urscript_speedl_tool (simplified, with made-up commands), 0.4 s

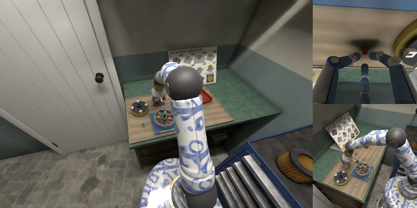R 4 595 607, -8 95 31, -97 -15 20, 23, tips 0 -19 146, 17 10 147, -17 10 147. Base. Head -8 47. Camera 644, 0 73 69, 100 0 0

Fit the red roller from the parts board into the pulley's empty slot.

speedl(in_tool([0.010, -0.003, 0.052, -0.01, 0.00, 0.02]), a=5)
rq_move(213)
set_thumb([0.000, 0.000, 0.000])
set_index([0.000, 0.000, 0.000])
set_middle([0.000, 0.000, 0.000])
set_base([0.000, 0.000, 0.000])
set_head([0.00, 0.00])
